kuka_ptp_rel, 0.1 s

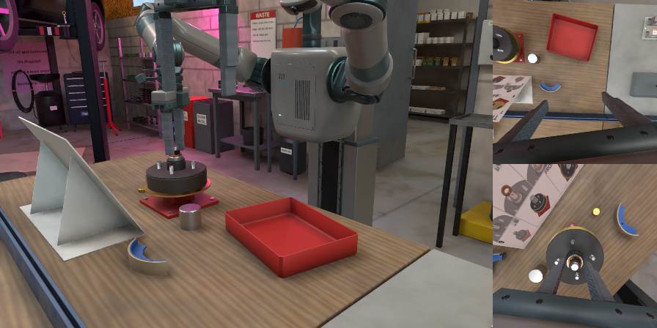R joints 120 19 -115 106 -66 70 133, 549 -43 167, 0 0 -100, -84 -55 0, 48. L joints 122 34 -105 53 -71 108 -147, 709 380 378, 0 0 -100, -24 97 0, 128. Torso joints 642. Camera 1043 963 437, -57 -77 -28, -80 60 -2

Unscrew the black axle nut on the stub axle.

R: GRIP(7.7)
